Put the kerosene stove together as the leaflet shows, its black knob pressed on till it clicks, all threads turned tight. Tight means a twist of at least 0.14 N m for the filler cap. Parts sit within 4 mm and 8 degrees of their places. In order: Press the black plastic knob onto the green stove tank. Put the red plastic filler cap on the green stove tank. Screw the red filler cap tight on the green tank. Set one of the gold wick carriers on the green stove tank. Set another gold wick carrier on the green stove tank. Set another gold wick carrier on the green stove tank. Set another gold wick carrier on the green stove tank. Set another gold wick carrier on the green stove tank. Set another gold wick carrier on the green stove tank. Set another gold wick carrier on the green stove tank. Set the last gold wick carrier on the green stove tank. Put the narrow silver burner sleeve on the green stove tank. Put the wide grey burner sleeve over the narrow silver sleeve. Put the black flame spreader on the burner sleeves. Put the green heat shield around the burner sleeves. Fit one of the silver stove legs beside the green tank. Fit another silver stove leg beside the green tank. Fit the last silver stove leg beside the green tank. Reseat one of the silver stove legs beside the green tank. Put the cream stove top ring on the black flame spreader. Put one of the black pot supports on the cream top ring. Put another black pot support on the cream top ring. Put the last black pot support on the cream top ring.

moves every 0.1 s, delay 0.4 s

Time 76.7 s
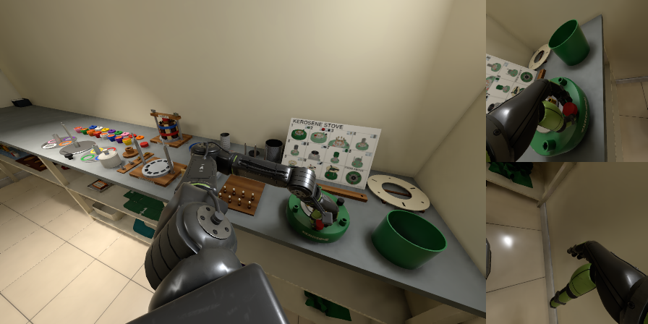C535 R576735177497597477588513546096t515488623i521606624m504606625r487607622l472604602e506632156 L563626336499600500401499489025t516471624i524432625m506431625r490459557l478459552e469574361 E566535

L501499499500542500500
L501499499500546500500
L501498499500549499500
L500498499500549499500
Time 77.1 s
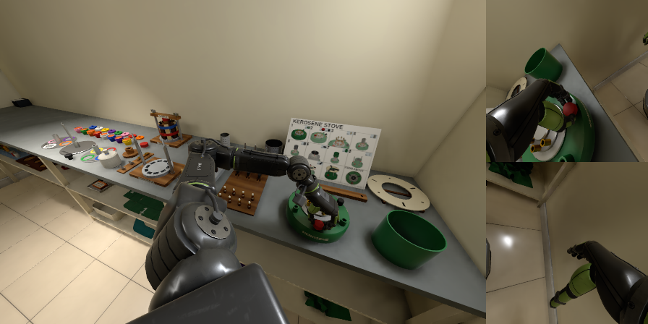C535 R576735177497597477588513546096t515488623i521606624m504606625r487607622l472604602e506632156 L563626337501600500410501544025t516470624i524431625m506430625r490458557l478458551e468572361 E566535

L500498498500541500500e537508496
L500498498501530500500
L500498497501516500500
hold
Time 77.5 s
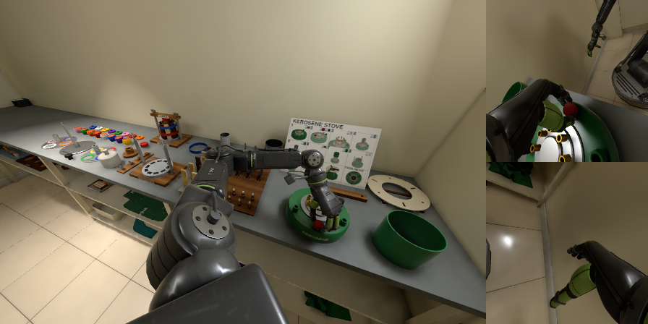C535 R576735177497597477588513546096t515488623i521606624m504606625r487607622l472604602e506632156 L563627337501600500451501587025t516470624i524432625m506431625r490458556l478458551e480578360 E566535

hold
Lt499486496i499506499m500505498
Lt500495499i500502500m500502500
Lt500501500i500499500m500499500
